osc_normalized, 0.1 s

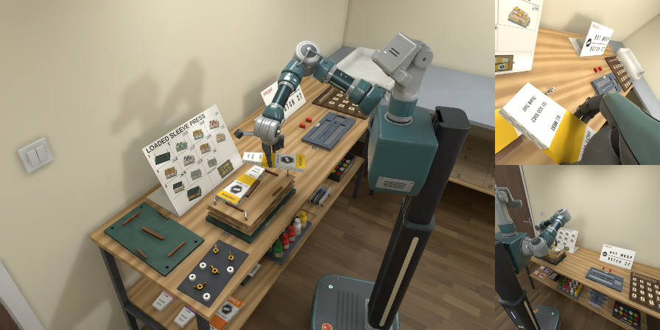R 448 -76 208, -14 -2 -99, 11 -99 1, 63, tips 15 8 124, 24 84 125, 6 86 125, -11 42 56, -22 42 51. Base. Camera 252 1054 1062, 20 -77 -61, -97 -24 0

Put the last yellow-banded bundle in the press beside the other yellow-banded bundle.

[0.009, 0.032, -0.006, -0.002, 0.004, 0.103, 0.01, 0.000, 0.000, 0.000, 0.000, 0.000, 0.000, 0.000, 0.000, 0.000, 0.000, 0.000, 0.000, 0.000, 0.000, 0.000, 0.000, 0.000, 0.000]
